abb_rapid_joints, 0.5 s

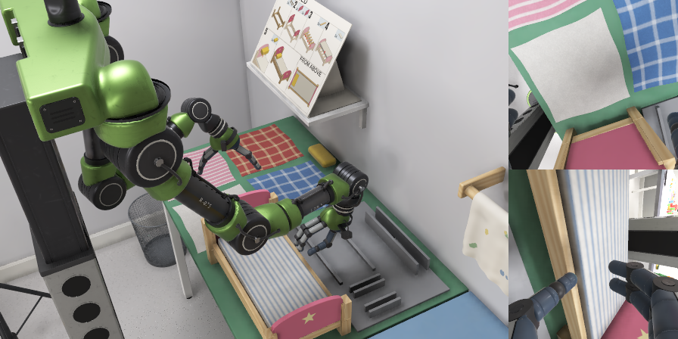R joints -12 25 64 4 -99 -165, 476 -96 125, -77 5 -63, -63 0 77, 36, tips 0 -28 146, 12 26 146, -12 26 147. L joints 16 -16 128 27 -80 140, 400 264 186, 1 0 -100, 89 -45 1, 126, tips 0 91 135, 12 -90 136, -12 -90 136. Torso joints 716. Base. Camera -46 -1121 1292, 28 74 -61, 91 -41 -8
T_ROB_R: MoveAbsJ [-12.3,25.0,63.8,4.2,-98.8,-165.4], vmax, fine, tool0;
T_ROB_R: g_MoveTo 36.4;
T_ROB_R: Set_thumb [0.0,-27.6,145.8];
T_ROB_R: Set_index [11.5,26.0,146.3];
T_ROB_R: Set_middle [-11.5,25.7,146.6];
T_ROB_L: MoveAbsJ [16.4,-16.5,127.8,26.5,-80.2,139.5], vmax, fine, tool0;
T_ROB_L: g_MoveTo 126.1;
T_ROB_L: Set_thumb [0.0,91.1,135.1];
T_ROB_L: Set_index [11.5,-89.7,136.5];
T_ROB_L: Set_middle [-11.5,-89.7,136.5];
Set_torso [715.9];
Set_base [0.0,0.0,0.0];

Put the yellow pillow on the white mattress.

T_ROB_R: MoveAbsJ [-9.7,21.7,77.1,0.1,-94.5,-166.4], vmax, fine, tool0;
T_ROB_R: g_MoveTo 36.6;
T_ROB_R: Set_thumb [0.0,-28.2,145.8];
T_ROB_R: Set_index [11.5,26.4,146.3];
T_ROB_R: Set_middle [-11.5,26.0,146.2];
T_ROB_L: MoveAbsJ [23.7,-9.0,116.5,39.6,-81.2,113.0], vmax, fine, tool0;
T_ROB_L: Set_thumb [0.0,73.7,143.8];
T_ROB_L: Set_index [11.5,-77.6,142.5];
T_ROB_L: Set_middle [-11.5,-77.6,142.5];
Set_base [-0.1,0.0,0.0];
